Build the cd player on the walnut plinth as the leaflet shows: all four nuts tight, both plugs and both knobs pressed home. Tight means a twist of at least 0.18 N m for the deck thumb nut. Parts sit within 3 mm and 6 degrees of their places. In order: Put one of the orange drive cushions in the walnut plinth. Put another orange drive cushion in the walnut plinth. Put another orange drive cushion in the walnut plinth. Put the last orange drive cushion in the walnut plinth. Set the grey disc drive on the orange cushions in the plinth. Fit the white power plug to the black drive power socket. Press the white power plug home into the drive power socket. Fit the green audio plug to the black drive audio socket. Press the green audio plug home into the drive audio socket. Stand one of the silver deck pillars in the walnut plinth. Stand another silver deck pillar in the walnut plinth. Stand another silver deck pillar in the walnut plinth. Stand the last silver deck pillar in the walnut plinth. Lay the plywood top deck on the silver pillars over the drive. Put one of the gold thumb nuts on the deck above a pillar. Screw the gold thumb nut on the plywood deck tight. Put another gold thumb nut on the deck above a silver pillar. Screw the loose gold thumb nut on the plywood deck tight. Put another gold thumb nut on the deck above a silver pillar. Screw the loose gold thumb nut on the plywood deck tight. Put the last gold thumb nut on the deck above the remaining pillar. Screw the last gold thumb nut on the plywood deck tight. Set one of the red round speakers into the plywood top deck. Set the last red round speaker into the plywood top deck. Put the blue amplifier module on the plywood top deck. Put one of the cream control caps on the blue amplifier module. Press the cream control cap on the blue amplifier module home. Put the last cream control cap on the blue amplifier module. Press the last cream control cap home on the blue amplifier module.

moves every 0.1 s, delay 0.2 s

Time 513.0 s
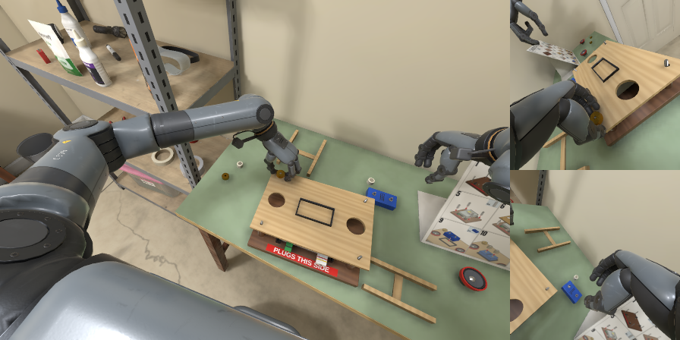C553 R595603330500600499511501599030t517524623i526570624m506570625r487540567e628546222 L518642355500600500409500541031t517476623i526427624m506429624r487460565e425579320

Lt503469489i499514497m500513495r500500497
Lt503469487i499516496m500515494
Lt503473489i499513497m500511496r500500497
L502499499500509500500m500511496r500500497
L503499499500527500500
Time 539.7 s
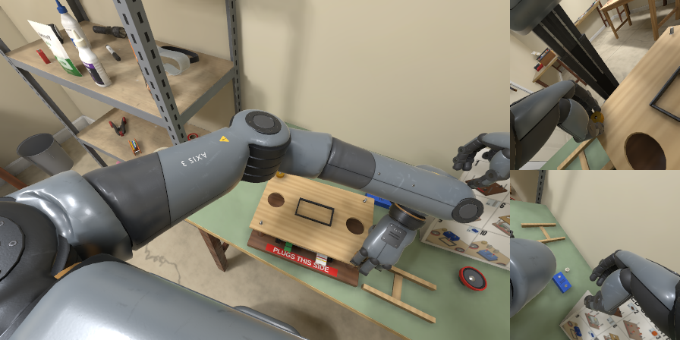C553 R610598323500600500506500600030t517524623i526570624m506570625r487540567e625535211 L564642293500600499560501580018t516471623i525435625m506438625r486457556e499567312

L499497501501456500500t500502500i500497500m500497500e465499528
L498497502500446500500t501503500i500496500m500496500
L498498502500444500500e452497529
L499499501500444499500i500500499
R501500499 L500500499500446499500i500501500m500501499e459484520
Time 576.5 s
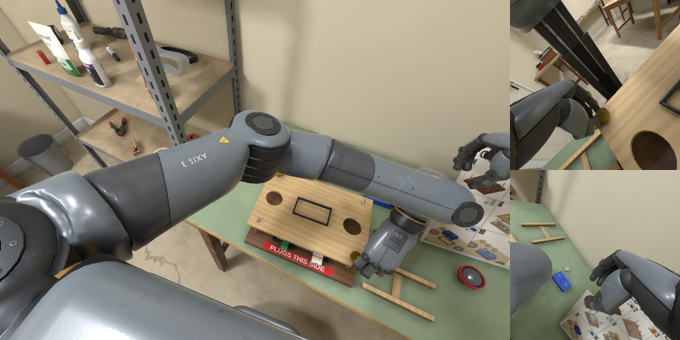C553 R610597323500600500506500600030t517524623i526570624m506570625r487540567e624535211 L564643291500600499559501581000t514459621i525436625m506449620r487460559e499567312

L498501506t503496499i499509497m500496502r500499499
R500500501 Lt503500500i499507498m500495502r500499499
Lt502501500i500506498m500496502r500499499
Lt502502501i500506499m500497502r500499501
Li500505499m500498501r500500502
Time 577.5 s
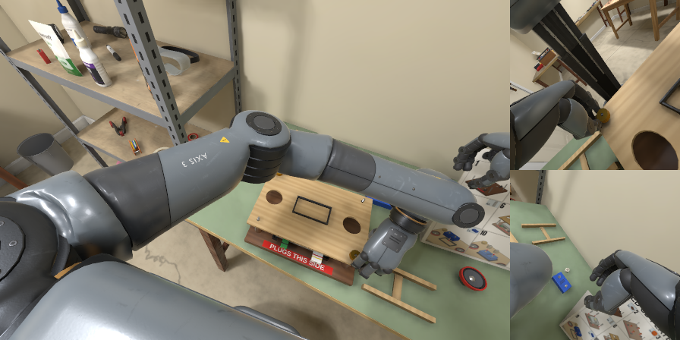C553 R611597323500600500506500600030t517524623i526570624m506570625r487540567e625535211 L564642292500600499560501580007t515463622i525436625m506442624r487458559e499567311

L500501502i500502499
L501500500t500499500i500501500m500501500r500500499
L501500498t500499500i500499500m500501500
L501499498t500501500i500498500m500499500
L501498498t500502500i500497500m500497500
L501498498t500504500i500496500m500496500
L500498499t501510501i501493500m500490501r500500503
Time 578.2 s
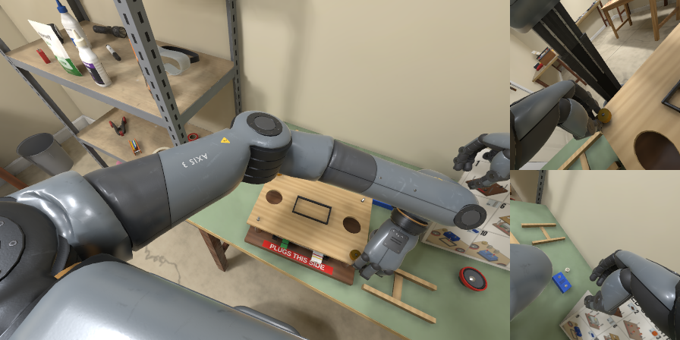C553 R611598323500600500506500600030t517524623i526570624m506570625r487540567e625535210 L564642291500600500560500580008t515464623i525436625m506442624r487459559e500567311

Lt501513501i501492500m500488501r500501505
L499499501500499500500t502511501r500501506
R499500501 L496499504500496500500i500498499
L494499506500489500500t501503500r500500503e488496512
L493500508500475500500e478496520
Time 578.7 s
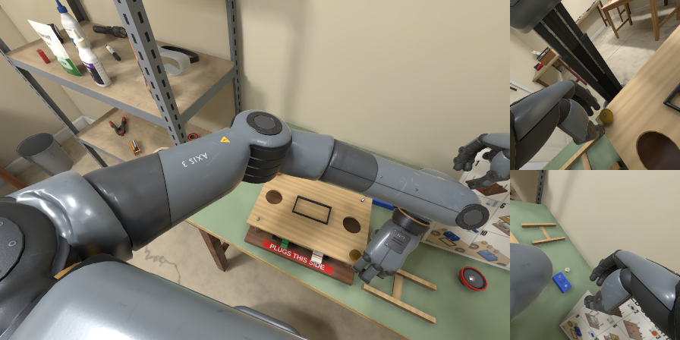C553 R611598323500600500506500600030t517524623i526570624m506570625r487540567e625535210 L564642291500600500559500580032t516476623i526427625m506429625r487460564e500567311

L494500507500461500500
L496500505500452500500
R499499500 L498500502500449500500i500500501e455496525
L499501500500449500500
L499502499500455499500e466488516
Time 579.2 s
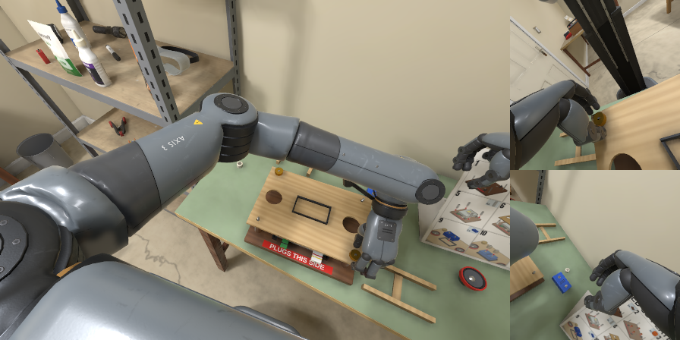C553 R610598323500600500506500600030t517524623i526570624m506570625r487540567e625535210 L562641294500600500509500600035t517479623i526427624m506427625r487460567e485566322

L500503499500470499500
L500503500500485499500
hold
hold
Lt500499500i500502500m500501500
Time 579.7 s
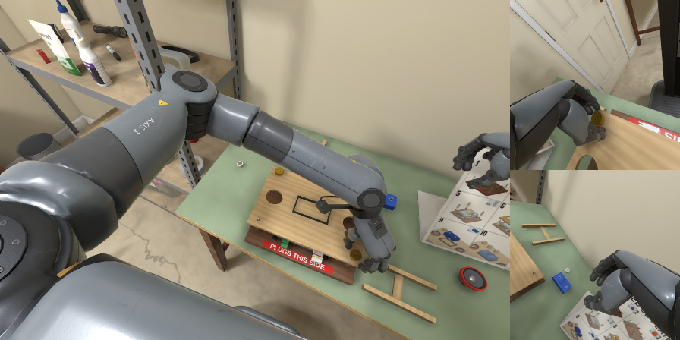C553 R611597323500600500506500600030t517524623i526570624m506570625r487540567e625535210 L562642294500600500446500584035t517479623i526427625m506427625r487460567e470561329

L500501500500500500500t500493500i499508500m500507500
Lt500488500i499512500m500512500
Li499507500
Lt500501500i499507499m500506500
L500502500t501493497i500505498m500502498
Lt502480493i499512496m500507496r500500497
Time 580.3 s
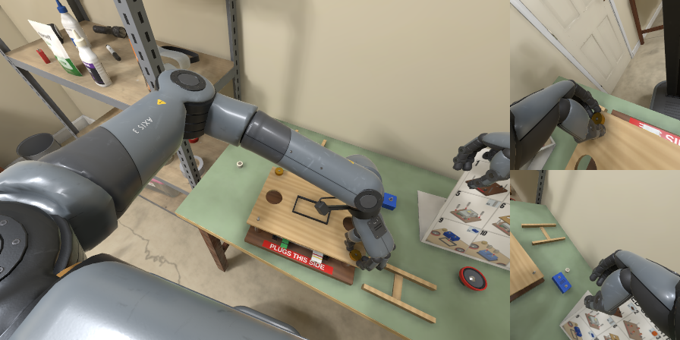C553 R611597323500600500506500600030t517524623i526570624m506570625r487540567e625535210 L561642294500600500445500583020t517473624i525436625m506437625r487460567e470561329

Lt504468488i499516494m500512494
L500501500500501500500t503468487i499517494m500512494r500500497
L501501500500513500500t503468488r500500497
L501501500500530500500i499518494m500512495r500500497
L501501499500540500500i498519493e532512486
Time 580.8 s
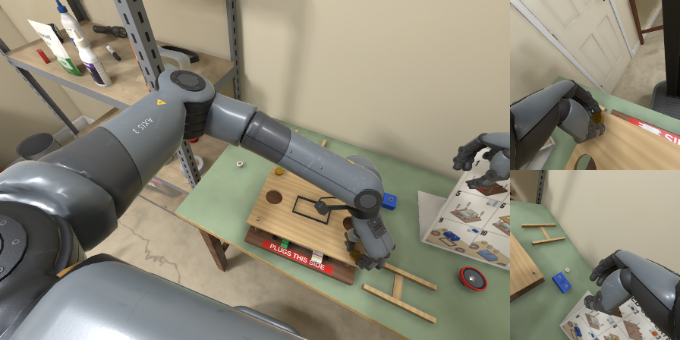C553 R611597323500600500506500600030t517524623i526570624m506570625r487540567e625535210 L561642294500600500445500583016t517471623i525438625m506440623r487460564e470561329

L501501498500542500500t502469487m500511495r500500497
L498501498500531500500t504471488m500507496
L497501498500514500500t503472489i498519493m500501499r500499497
Lt501473489i498519493m500498501
Lt501474490i499518494m500497502r500499498
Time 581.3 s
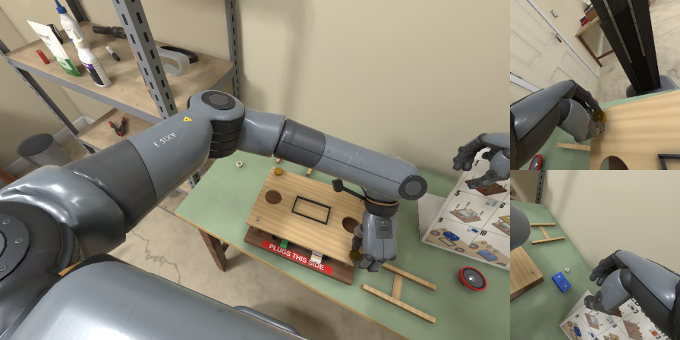C553 R610598323500600500506500600030t517524623i526570624m506570625r487540567e624535210 L562642294501600499501501600011t518470623i525435625m506448620r487460559e482566323

Rt500499500i500501500m500501500 Lt500477491i499517494r500499499
R504510495500504500500t500495500i500505500m500505500 L496501498501502501500t500490497i499508498m500499500
R510525489500511500500 Lt500501500i500501500m500501499r500501501
R514537483500516500500 L496500498i500499500m500499499r500501501
R516542480501518499500 Lt500501500i500498500m500498500
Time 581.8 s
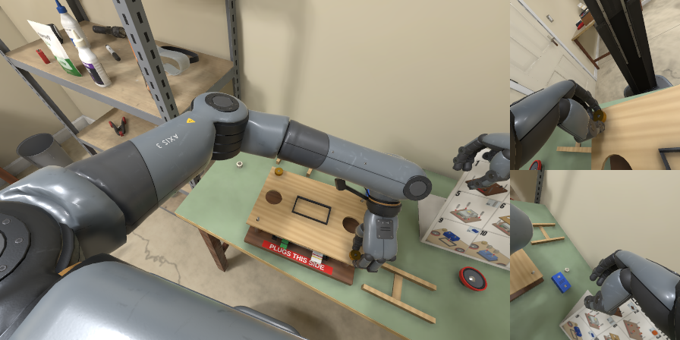C553 R611599322500600500508500600032t517523623i526571624m506571625r487540567e624535210 L562642294501600499503501600012t518469623i525435625m506446621r487458557e483567322

R518542478501518499500 Lt500501500i500498500m500497501
R520541477500519499500 L496499499t500503500i500496500m500495501
R522539474500519500500 L497486499t499507500i501493499m500485503r500501504
R523537471500519500500 L497468500500500500500t498507500i500495499m500481503r500501506e496482507
R526533468500519499500 L498454503500497500500t498504500i500498499e491473510
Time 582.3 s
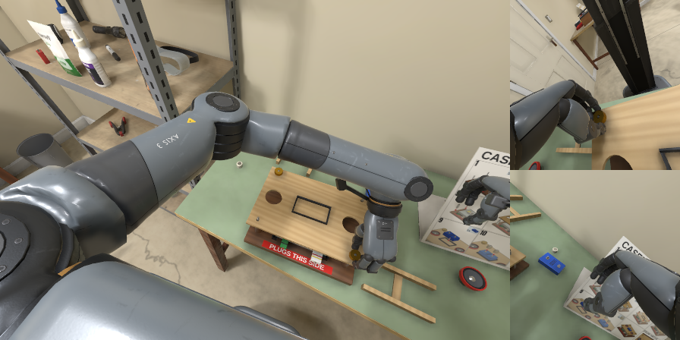C553 R621621312500600500540500592039t516519623i526575624m506575625r487540567e624538206 L562642294500600500504500600018t519473623i525432626m506445621r487459558e484566322

R528529465501519499500 L498448506500494500500t499500500i500501500m500495501r500500505e486472511
R528526462501519500500 L497446510500491500500m500501501e482473511
R528523459500519500500 L496446512500489500500e481473510
R526519456500518499500 L495446513500488501500r500500501e482474508
R524516455500518499500 L494446514499486501500e480473506
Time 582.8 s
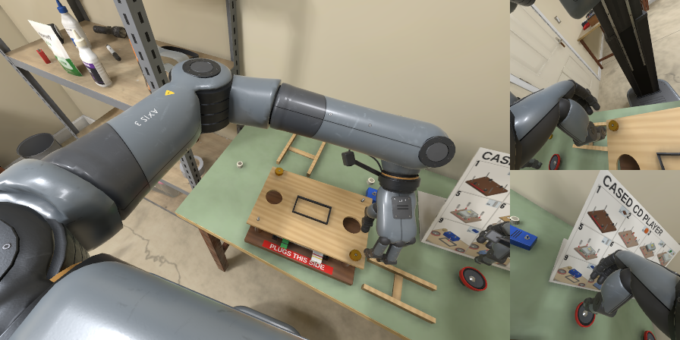C553 R636639295500600500570500572039t516519623i526575624m506575625r487540567e624538203 L561618296500600500496500600033t517478623i526428625m506428624r487460565e478554327

R521514455500519500500 L494447516499485500500
R518514454500519500500 L493449517500484500500
R516511454500519500500 L492448519500483500500e478475502
R514511455500519500500 L491449520500482500500e476473500
R511510458500517500500 L490450520500482501500e478475498
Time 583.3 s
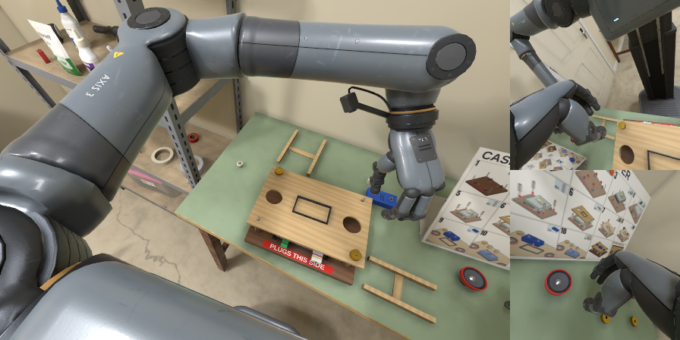C553 R649648270500600500590500543039t516519623i526575624m506575625r487540567e622533200 L558589304500600500470500595032t517478623i526429625m506429625r487460566e466539331

R508509463500515499500 L489450520500482501500e478476496
R505506476500510499500 L489450521500481500500e478476495
R502502489499504500500 L487451522500481500500e477476493
L483452523500481500500e477478492
L479455524500482500500e476481491
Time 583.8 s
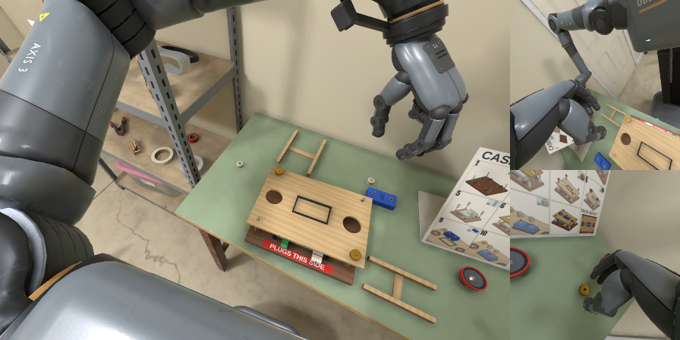C553 R655654250500600501599500516039t516519623i526575624m506575625r487540567e620530199 L552561315500600500439500579032t517478623i526429625m506429625r487460566e453526329

R499500501500500500500 L470468525500483500500e469488492
L461487523500485500500e459495491
L456507520500488500500
L455523517500490500500
L455531516500489501500
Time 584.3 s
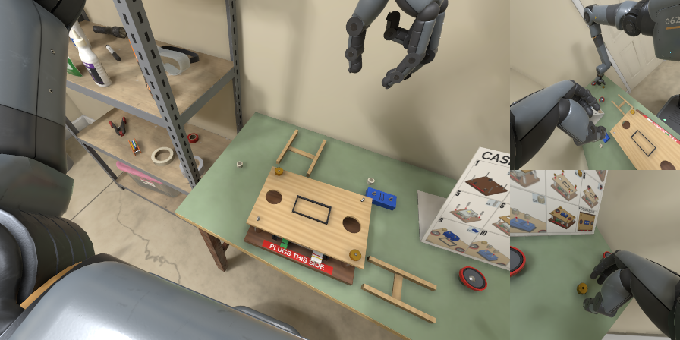C553 R655654250500600500599500515039t516519623i526575624m506575625r487540567e620530199 L538543328500600500417500555032t517478623i526429625m506429625r487460566e436518324

L457532516500487501500
L458531516500485501500e457507476
L458531517500483500500e460504472
R500499500 L459530518500481500500
L460529518500481501500
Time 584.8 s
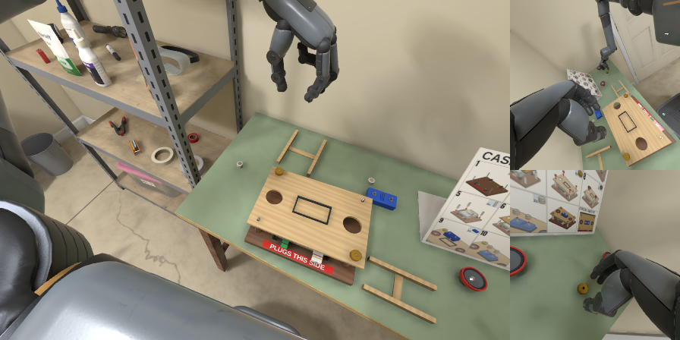C553 R655654250500600500599500515039t516519623i526575624m506575625r487540567e620530199 L514558336500600500406500534032t517478623i526429625m506429625r487460566e411523315

L465528516500483501500
L471525514500485500500
L482517509500490500500
hold
L500501500
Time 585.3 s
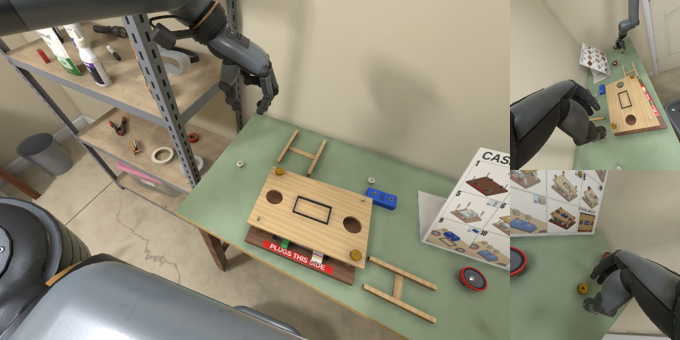C553 R655653250500600500599500515039t516519623i526575624m506575625r487540567e621530199 L494573345500600500400500501032t517478623i526429625m506429625r487460566e396526300

hold
hold
R500500500
hold
hold
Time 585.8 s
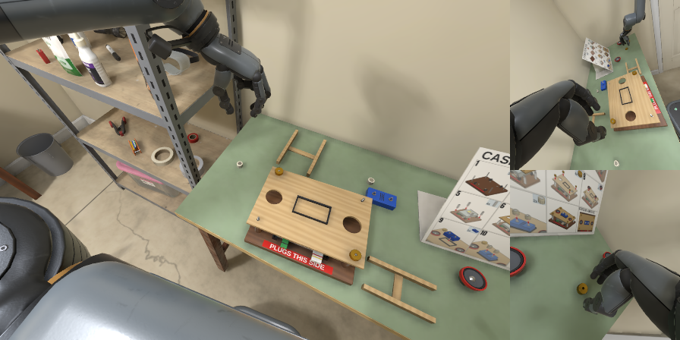C553 R655654250500600500599500515039t516519623i526575624m506575625r487540567e620530199 L492575346500600500400500498032t517478623i526429625m506429625r487460566e395526299

R504513503
R508526506
R507529506
R504524503
R500514500
hold
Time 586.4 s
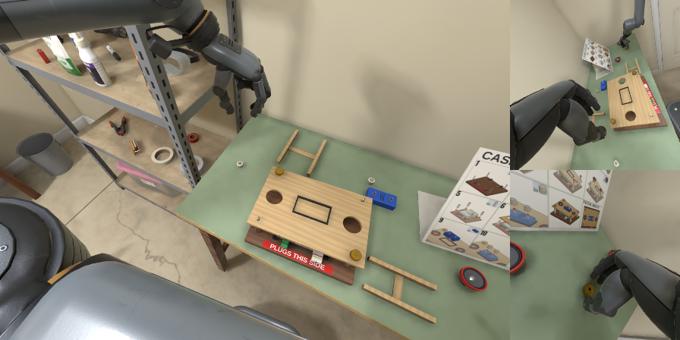C553 R657662252500600500599500515039t516519623i526575624m506575625r487540567e623539199 L492575346500600500400500498032t517478623i526429625m506429625r487460566e395526299

R499500499
hold
hold
hold
R500502500
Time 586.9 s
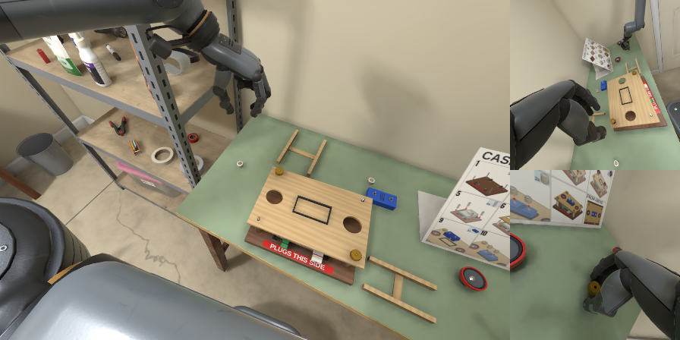C553 R658666252500600500599500515039t516519623i526575624m506575625r487540567e624543199 L492575346500600500400500498032t517478623i526429625m506429625r487460566e395526299

R500503500t501501500
hold
hold
hold
R501501500t500505500i500496500m500495500
